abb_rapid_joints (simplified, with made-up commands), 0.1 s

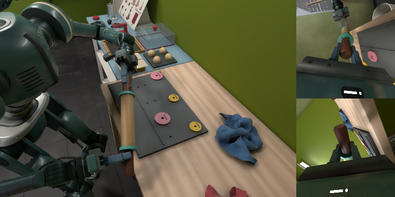R joints -23 21 -6 129 -138 19 -91, 426 -161 89, 89 44 -8, -24 32 -92, 29. L joints 26 60 -32 128 -74 46 -152, 380 93 188, 19 -91 -37, 30 41 -86, 30. Torso joints 360. Base. Camera 530 -461 655, -9 71 -70, 99 13 1
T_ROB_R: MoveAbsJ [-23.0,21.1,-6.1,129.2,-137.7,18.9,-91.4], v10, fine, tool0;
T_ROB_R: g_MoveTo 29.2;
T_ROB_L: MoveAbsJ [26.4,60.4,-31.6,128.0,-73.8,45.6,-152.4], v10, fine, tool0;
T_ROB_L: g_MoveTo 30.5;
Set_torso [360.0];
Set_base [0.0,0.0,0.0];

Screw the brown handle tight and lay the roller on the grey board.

T_ROB_R: MoveAbsJ [-23.0,21.4,-6.1,129.3,-137.5,18.9,-91.3], v30, fine, tool0;
T_ROB_R: g_MoveTo 17.5;
T_ROB_L: MoveAbsJ [25.4,59.4,-30.1,128.0,-74.7,46.9,-166.3], v60, fine, tool0;
T_ROB_L: g_MoveTo 28.3;
Set_base [0.1,0.1,0.0];
